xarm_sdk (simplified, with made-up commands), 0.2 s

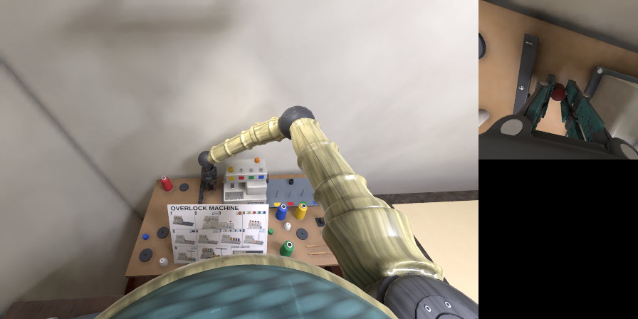R 778 2 47, 0 0 -100, -18 -98 0, 22. Base. Head -13 46. Camera 129 -18 923, 68 -16 -72, -22 -97 0
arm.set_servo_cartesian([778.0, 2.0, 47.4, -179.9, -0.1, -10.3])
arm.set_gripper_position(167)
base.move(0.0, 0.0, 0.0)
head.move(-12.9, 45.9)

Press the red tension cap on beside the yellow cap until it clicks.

arm.set_servo_cartesian([774.6, -4.2, 92.5, -180.0, 0.1, -10.3])
arm.set_gripper_position(93)
